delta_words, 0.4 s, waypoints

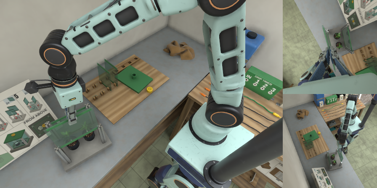R -211 528 295, -13 99 -10, -57 0 82, 3. Base. Camera 869, 5 78 62, 100 -6 0

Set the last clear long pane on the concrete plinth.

R right 1 down 100 near 1 tipaway 0 close 3 B500500500
